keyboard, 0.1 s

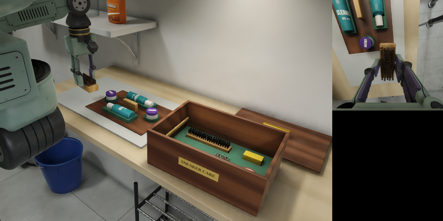R -265 359 842, 0 100 1, -72 0 -70, 37. Base. Camera 462, 1 49 87, 100 -3 0

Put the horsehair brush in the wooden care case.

> d17 r5 s16 x37
